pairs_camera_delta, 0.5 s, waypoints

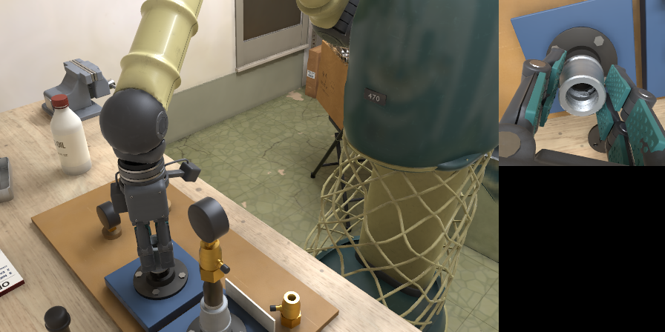R -150 133 721, 1 83 56, 25 54 -80, 42. Base. Camera 620, 0 -83 -56

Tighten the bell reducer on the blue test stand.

position x=+0 y=+0 z=+0 rotation rx=+1.0 ry=+27.0 rz=+19.0 grip=-9 | base forward=+0 left=+0 turn_left=+0.0
